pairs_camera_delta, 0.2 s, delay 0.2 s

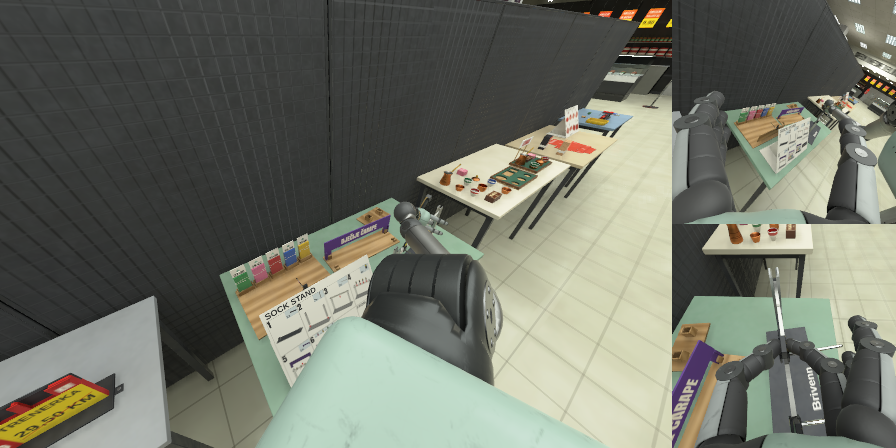R 390 -18 974, 63 10 77, 66 46 -59, 0, tips 0 -11 144, 23 78 145, 0 7 146, -23 79 145. L -428 240 171, 22 -57 79, 91 -17 -38, 126, tips 0 76 145, 23 -74 147, 0 -74 147, -23 -74 147. Base. Head -60 40. Camera 892, 0 -77 -64

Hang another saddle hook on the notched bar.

R: position x=+0 y=+18 z=+14 grip=-1 thumb thumb_x=+0 thumb_y=+12 thumb_z=-5 index index_x=+0 index_y=+0 index_z=+0 middle middle_x=+0 middle_y=-19 middle_z=-9 ring ring_x=+0 ring_y=+0 ring_z=+0 | L: position x=+0 y=+0 z=+0 | base forward=+0 left=+0 turn_left=+0.0 | head pan=+0.1 tilt=+0.0
